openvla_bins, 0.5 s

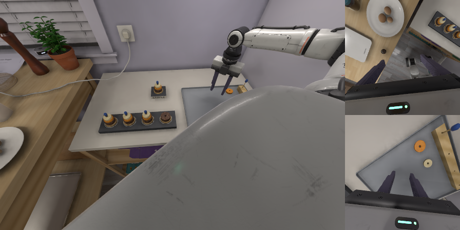R 249 -137 661, -1 61 80, 82 46 -35, 52. L -419 96 177, 0 60 80, 74 -54 40, 128. Base. Head -42 53. Camera 516, 0 -60 -80

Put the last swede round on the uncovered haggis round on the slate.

198 104 161 128 128 128 104 128 128 128 128 128 128 255 128 128 128 128 128
